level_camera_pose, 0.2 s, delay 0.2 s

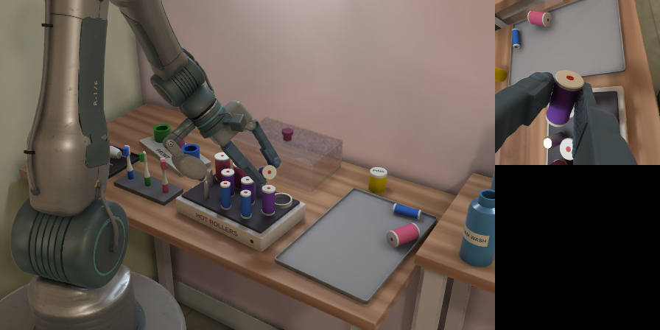R 17 624 1024, 61 79 -8, -72 51 -48, 27. Base. Camera 780, -1 51 86, 100 2 0
R504656506561579492428551452027 B500500500

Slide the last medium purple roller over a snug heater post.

R499654512574567494448550430001
